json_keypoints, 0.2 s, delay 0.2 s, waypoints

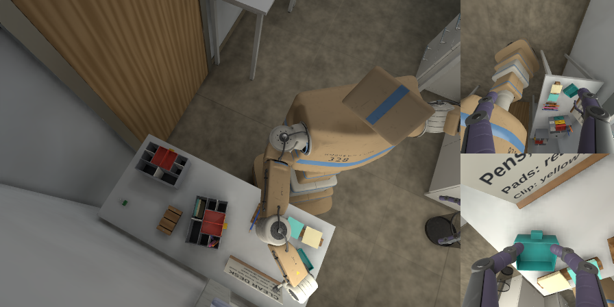R 485 -278 76, -6 16 -99, -94 -35 0, 42, tips 0 -30 146, 0 29 147. L 370 212 384, -9 -27 -96, 90 -43 3, 126, tips 0 75 146, 0 -74 147. Base. Camera 314 -507 1316, -30 5 -95, 17 99 0
{"right": {"points": [491.6, -297.6, 193.9, 513.7, -267.5, 75.7, 455.6, -289.0, 75.6], "thumb": [0.0, -29.7, 145.8], "index": [0.0, 28.8, 146.5]}, "left": {"points": [381.1, 244.1, 498.8, 435.9, 180.5, 386.1, 304.0, 243.3, 381.4], "thumb": [0.0, 74.6, 146.0], "index": [0.0, -74.0, 146.6]}, "base": [0.0, 0.0, 0.000]}

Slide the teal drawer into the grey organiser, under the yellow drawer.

{"right": {"points": [492.4, -296.2, 189.6, 514.5, -266.4, 71.4, 456.7, -287.8, 71.2], "thumb": [0.0, -29.8, 145.8], "index": [0.0, 28.9, 146.5]}, "left": {"points": [382.2, 243.8, 498.5, 436.8, 180.9, 385.4, 305.0, 243.8, 381.1]}, "base": [0.0, 0.0, 0.001]}
